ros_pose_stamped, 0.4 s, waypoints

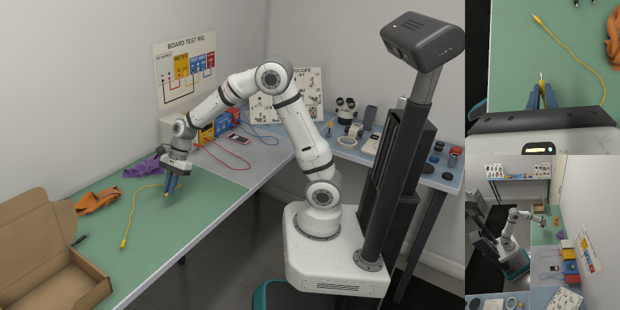R 585 -24 80, 22 39 -89, 88 -48 0, 10. Base. Camera 299 905 800, 6 -86 -51, -100 -8 2
pose: {position: {x: 0.5854, y: -0.0240, z: 0.0804}, orientation: {x: -0.838, y: -0.494, z: -0.198, w: 0.118}}
gripper: {position: 0.0103}
base: {forward: 0.0000, left: 0.0000, turn_left: 0.000}

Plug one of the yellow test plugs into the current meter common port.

pose: {position: {x: 0.5440, y: -0.1648, z: 0.0805}, orientation: {x: -0.932, y: -0.282, z: -0.219, w: 0.064}}
gripper: {position: 0.0004}
base: {forward: -0.0001, left: 0.0000, turn_left: 0.000}
